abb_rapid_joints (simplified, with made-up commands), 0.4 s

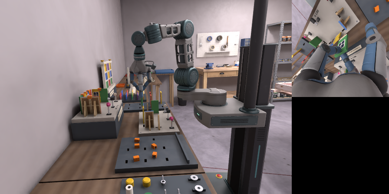R joints 9 -49 0 107 37 76 0, 492 88 228, 1 -18 -98, 100 7 0, 1, tips 0 -9 156, 98 0 156, 0 11 156, -100 0 154. Torso joints 576. Base. Camera 421 988 402, 5 -97 -24, -100 -4 -5
MoveAbsJ [9.1,-48.6,0.0,106.9,37.1,76.2,-0.3], v10, fine, tool0;
g_MoveTo 1.0;
Set_thumb [0.0,-9.0,155.9];
Set_index [97.7,0.0,155.7];
Set_middle [0.0,11.0,156.3];
Set_ring [-100.3,0.0,154.4];
Set_torso [575.7];
Set_base [0.0,0.0,0.0];

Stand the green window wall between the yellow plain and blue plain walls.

MoveAbsJ [12.1,-52.2,7.4,117.1,21.8,60.9,17.4], v300, fine, tool0;
g_MoveTo 0.0;
Set_thumb [0.0,15.0,139.4];
Set_index [97.9,0.0,155.7];
Set_middle [0.0,-26.5,125.6];
Set_ring [-97.1,0.0,155.7];
